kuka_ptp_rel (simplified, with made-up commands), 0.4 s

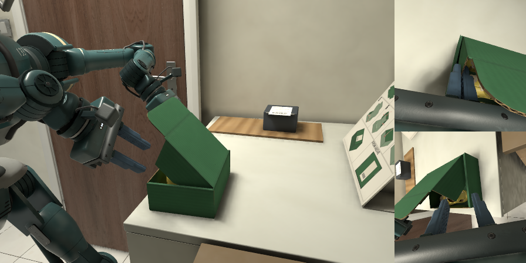R joints 106 48 -108 126 -115 39 98, 452 -46 156, 47 57 -68, 10 -80 -60, 40. L joints 91 59 -95 132 -136 75 83, 475 202 125, 70 -1 -72, 3 -100 4, 1. Torso joints 345. Base. Camera 692 -508 382, -25 91 -33, 97 25 -3

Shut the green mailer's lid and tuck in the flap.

R: PTP_REL {A1 -19.27, A2 6.14, A3 18.16, A4 -10.03, A5 46.51, A6 -4.28, A7 -27.72}
L: PTP_REL {A1 -0.04, A2 -0.02, A3 -0.02, A4 0.04, A5 -0.09, A6 0.04, A7 0.07}
L: GRIP(4.1)
